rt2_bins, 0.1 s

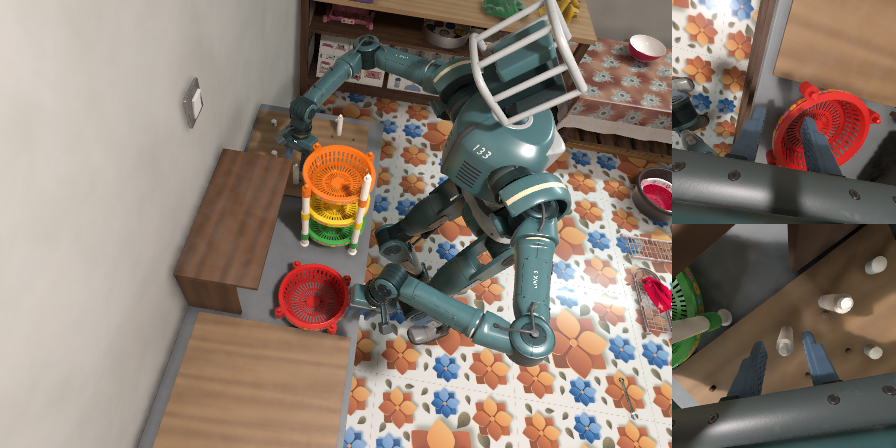R 509 -274 104, 13 14 -98, 71 -70 0, 40. L 459 278 129, 23 -7 -97, 92 -32 24, 40. Base. Camera 713 675 1219, -20 -52 -83, -96 25 8

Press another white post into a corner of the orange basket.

0 128 128 118 128 128 128 163 128 128 128 128 128 128 163 128 128 128
